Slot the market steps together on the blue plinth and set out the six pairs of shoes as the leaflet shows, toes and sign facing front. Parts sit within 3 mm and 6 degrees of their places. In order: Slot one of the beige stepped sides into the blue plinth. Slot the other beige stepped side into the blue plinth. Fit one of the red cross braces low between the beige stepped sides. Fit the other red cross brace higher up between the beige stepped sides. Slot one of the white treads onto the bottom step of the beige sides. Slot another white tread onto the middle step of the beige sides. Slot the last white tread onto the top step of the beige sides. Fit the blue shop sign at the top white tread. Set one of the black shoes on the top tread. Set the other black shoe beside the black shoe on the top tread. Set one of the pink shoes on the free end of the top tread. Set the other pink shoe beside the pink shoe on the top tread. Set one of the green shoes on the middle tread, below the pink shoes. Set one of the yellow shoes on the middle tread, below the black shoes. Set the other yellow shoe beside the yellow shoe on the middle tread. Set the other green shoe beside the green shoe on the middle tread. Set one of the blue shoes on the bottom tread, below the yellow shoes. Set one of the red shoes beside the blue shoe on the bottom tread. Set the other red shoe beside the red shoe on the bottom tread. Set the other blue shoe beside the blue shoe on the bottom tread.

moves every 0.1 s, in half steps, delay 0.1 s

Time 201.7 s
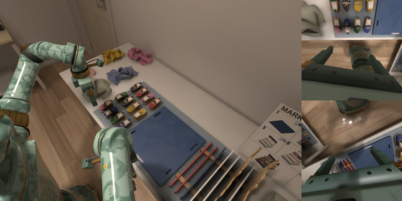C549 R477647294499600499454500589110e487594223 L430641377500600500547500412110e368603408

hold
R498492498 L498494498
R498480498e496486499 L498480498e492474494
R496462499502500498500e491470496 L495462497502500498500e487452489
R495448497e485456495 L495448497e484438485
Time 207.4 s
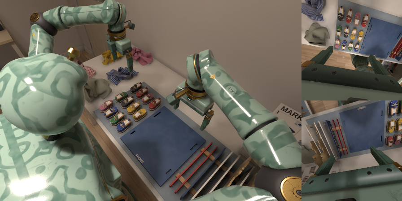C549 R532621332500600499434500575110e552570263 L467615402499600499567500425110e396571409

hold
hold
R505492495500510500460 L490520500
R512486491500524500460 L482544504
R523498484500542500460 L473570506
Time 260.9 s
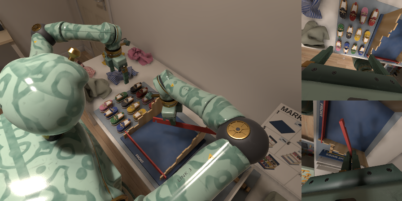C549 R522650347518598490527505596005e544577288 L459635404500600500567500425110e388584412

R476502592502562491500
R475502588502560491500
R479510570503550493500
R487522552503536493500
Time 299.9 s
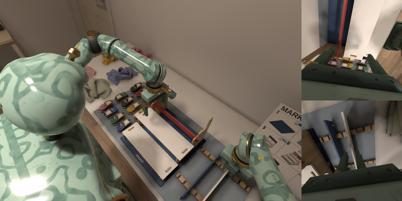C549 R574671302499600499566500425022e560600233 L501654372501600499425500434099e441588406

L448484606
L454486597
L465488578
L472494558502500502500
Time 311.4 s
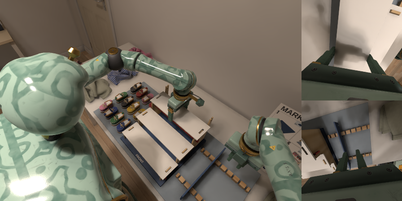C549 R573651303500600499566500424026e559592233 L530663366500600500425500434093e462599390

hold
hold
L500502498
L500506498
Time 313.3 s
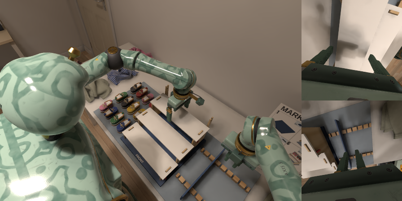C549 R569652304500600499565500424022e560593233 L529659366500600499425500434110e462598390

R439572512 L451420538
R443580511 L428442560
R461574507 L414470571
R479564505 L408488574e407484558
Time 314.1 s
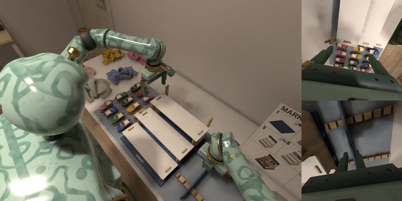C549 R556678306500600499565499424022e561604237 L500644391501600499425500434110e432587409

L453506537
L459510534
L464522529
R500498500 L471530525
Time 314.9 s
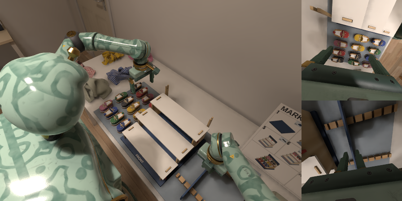C549 R556678306500600499565500424022e561604237 L487652402500600500425500434110e416593415

hold
hold
R500514500
R500530500
R500538500
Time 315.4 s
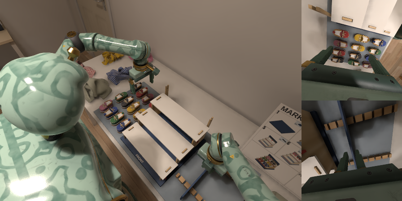C549 R556679307500600499566500424022e561605238 L487652402500600500425500434110e416594415

R500538500
R500532498
R498526498
R500514498
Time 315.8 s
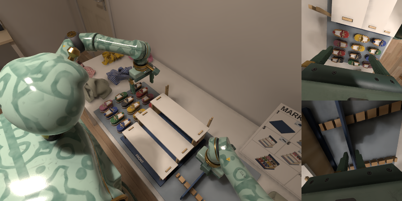C549 R556687307499600499565500424022e561609239 L487652402500600500425500434110e416594415

R500506500
R500500500
R498498500502498500478
hold
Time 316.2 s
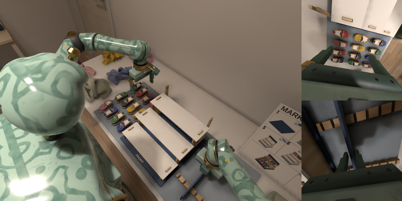C549 R556689307500600499565500424022e561610239 L487652402500600500425500434110e416594415

R500498498500500500500
hold
hold
hold
R500478500
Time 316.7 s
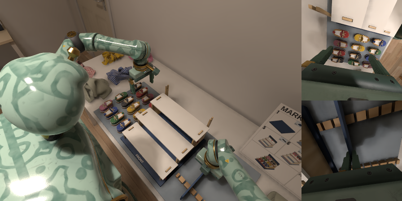C549 R556689307500600499566500425006e561610239 L487652402500600500425500434110e416594415

R500452500
R498424500
R498402502500498500500
R497386507500496500500
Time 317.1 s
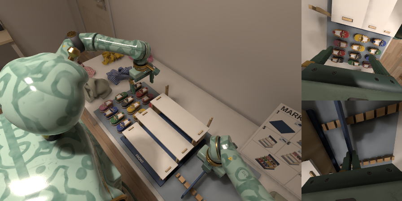C549 R556680307500600500566500425006e561605237 L487652402500600500425500434110e416594415

R496382511498492500500
R494382520498486500500
R491384531500478500500e494438528
R488392548500468500500e494434545
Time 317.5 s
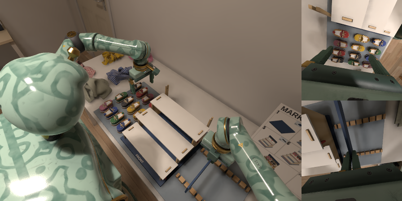C549 R555655309500600499570500429006e561594238 L487652402500600500425500434110e416594415

R486404563500460500500
R481426580500448500500
R477452589500440500500
R477472596500438500500
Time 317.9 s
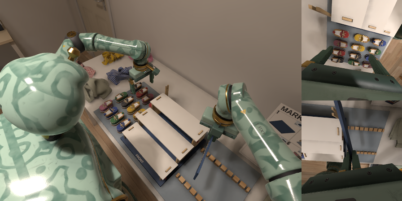C549 R553635322500600499588500453006e558582250 L487652402500600500425500434110e416594415

R479486595502438500500
R479494595502436500500
R479496595502436500500
R479496595502436500500
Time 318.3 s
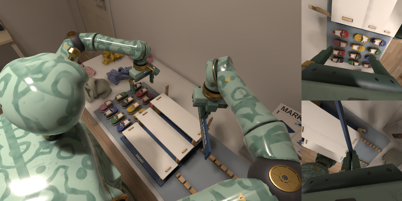C549 R548631343500600499600500497005e553578271 L487652402500600500425500434110e416594415

R481496595502436500500
R480494593502438500500
R479496589502442500500
R484508571502452500500
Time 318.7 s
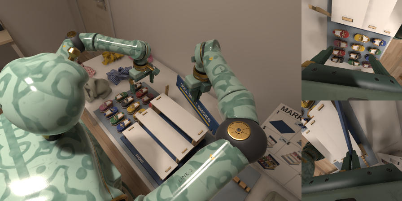C549 R544630363499600499590501543005e543577291 L487652402500600500425500434110e416594415

R489520552502464500500
R498526527
R502528508502494498500
R502518500
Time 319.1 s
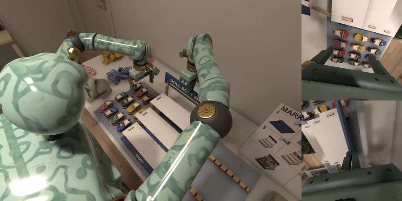C549 R541633375499600500576501565005e534581303 L487652402500600500425500434110e416594415

hold
hold
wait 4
R500500498
hold
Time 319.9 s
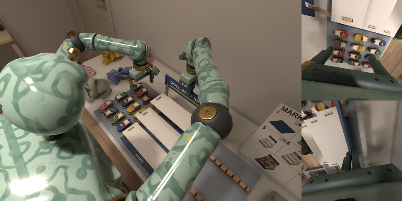C549 R541636375500600500575500566005e535583303 L487652402500600500425500434110e416594415

R500502498
R498504498
R498508498
R500508498
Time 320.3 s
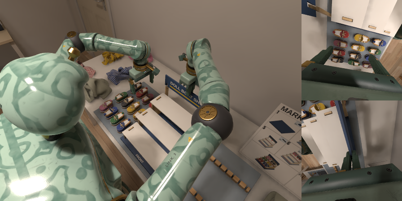C549 R541637375500600500575500566005e535583303 L487652402500600500425500434110e416594415

R500506498
hold
hold
hold
R498502500
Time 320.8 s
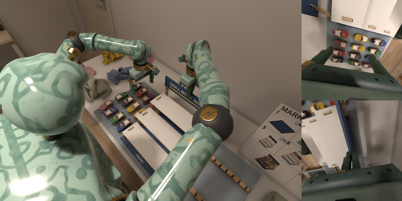C549 R541638375500600500575500566005e536584302 L487652402500600500425500434110e416594415

R498508500
R498512500
R500510498
R500506498
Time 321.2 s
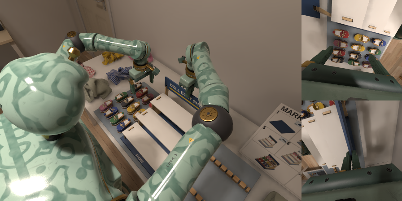C549 R541640375500600500575500566005e536585303 L487652402500600500425500434110e416594415

hold
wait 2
R498500498
R498504498
R500506498
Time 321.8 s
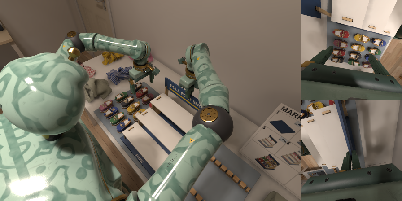C549 R541641375500600500575500566005e536585303 L487652402500600500425500434110e416594415

R500506498
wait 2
R500502498
R500498498
hold
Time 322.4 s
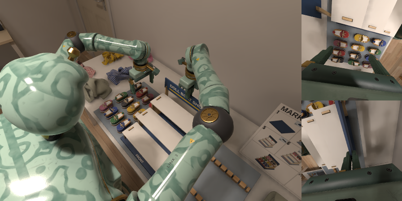C549 R541641375500600500575500566005e536585302 L487653402500600500425500434110e416594415

hold
hold
R500496498
R502496498
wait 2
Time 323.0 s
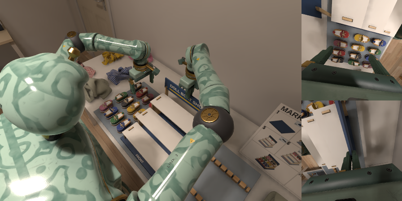C549 R541641375500600500575500566005e536585302 L487652402500600500425500434110e416594415

hold
R498498500
R498500500
hold
R500500500
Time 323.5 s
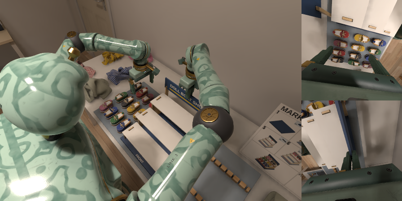C549 R541641375500600500575500566005e536585302 L487652402500600500425500434110e416594415

R500502500
R500504498
hold
R500504498
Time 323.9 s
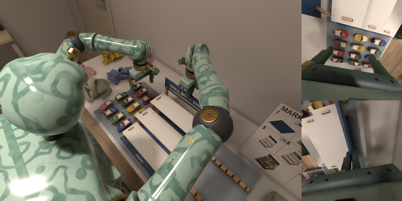C549 R542641375500600500575499566005e536585302 L487652402500600500425500434110e416594415

hold
hold
R498502498
R498500498
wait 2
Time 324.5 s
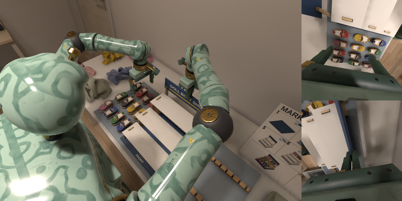C549 R541642375500600500575500566005e536585303 L487653402500600500425500434110e416594415

R497498497
hold
hold
R498500498
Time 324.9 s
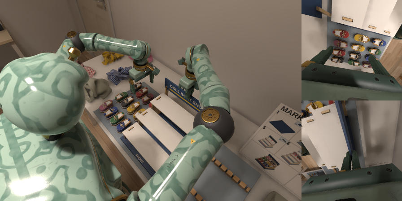C549 R541642375500600500575500566005e537585302 L487652402500600500425500434110e416594415

R498502498
R500502498
hold
hold
hold
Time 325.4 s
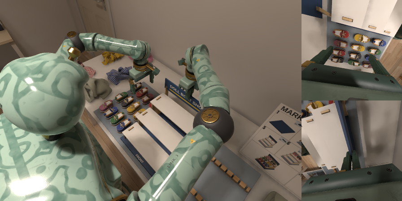C549 R541642375500600500575500566005e537586302 L487652402500600500425500434110e416594415

R500512500498500502500
R500522500
R498522500
R498512498
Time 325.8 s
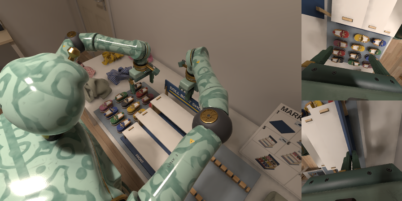C549 R542645375499600499575501566005e536587303 L487653402500600500425500434110e416594415

hold
R500500498
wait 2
R500500498500500500518
hold
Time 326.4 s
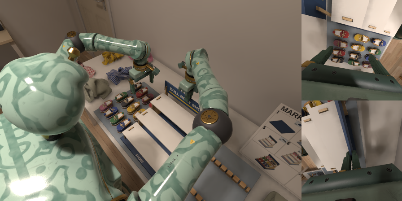C549 R541646375499600499575501566005e537588303 L487652402500600500425500434110e416594415

hold
hold
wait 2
R498476500 L492496502500490500460
R501452496 L482494504500476500460
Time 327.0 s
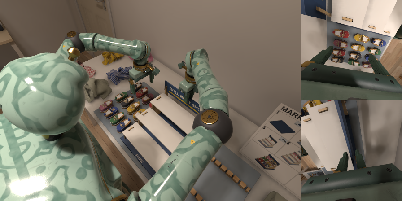C549 R541646375499600499575501566023e537588303 L487652402500600500425500434110e416594415

R508430472 L471510509500456500460
R516422445 L460532511500438500480
R527422420 L452550515500422500500
R530428407 L446556516500414500500
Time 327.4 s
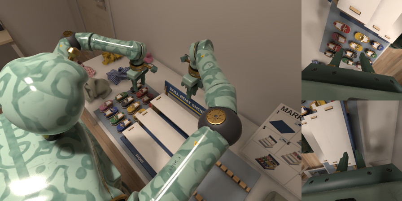C549 R543634369499600500575501566023e539580297 L481655404500600500449500414050e411594416

R533432400500500500500 L442558517500410500500
R532432398 L441558520500408500500
R532430398 L443556519500410500500
R533432400 L446554516500416500500
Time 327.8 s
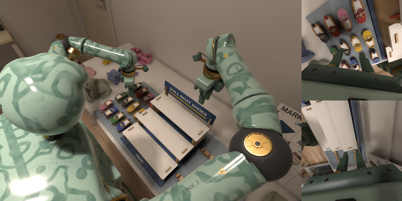C549 R550619349500600500575500566023e547570277 L469668408500600500512500401050e399598416

R531436403 L454552515500428500500
R528440407 L466548512500446500500
R523450423 L481544506502470500500
R519464440 L492538502
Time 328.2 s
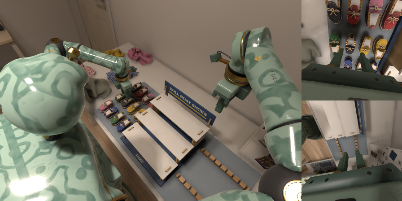C549 R556605329499600500575500566023e549563258 L460679411500600500561500420050e391602416

R515484458 L500522500
R509498469 L500506500500500500500
R504502483
hold
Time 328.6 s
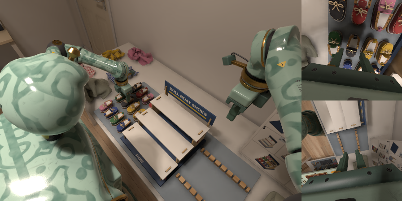C549 R560601319499600500575501566023e549562249 L459684411500600501564501423050e391604416

hold
hold
L500512498
L497526497
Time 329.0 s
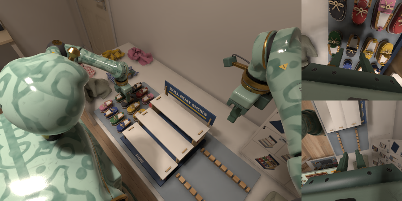C549 R560601318499600500575501566023e549562249 L459684411500600501564501423050e391604416

L497534497
L498536498e513508501
L498532500
L500524500
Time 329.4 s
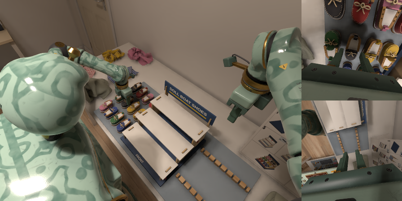C549 R560601318499600500575501566023e549562249 L458691410500600500564501423050e393606416

L498512498
hold
hold
L500500500500500502494
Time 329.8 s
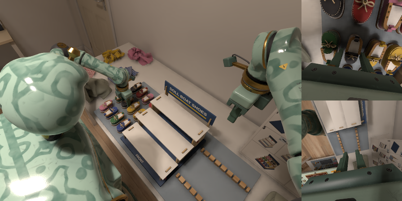C549 R560601318499600500575501566023e549562249 L458695410500600501564501423050e394607416

hold
L500498500500500500494
hold
L500498498500500500494
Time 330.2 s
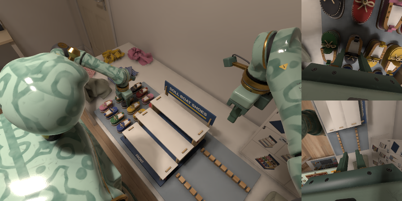C549 R560601318499600500575501566023e549562249 L458695411499600501564501423040e394607416

hold
L500500500
hold
L500500500500500500504
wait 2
L500478500
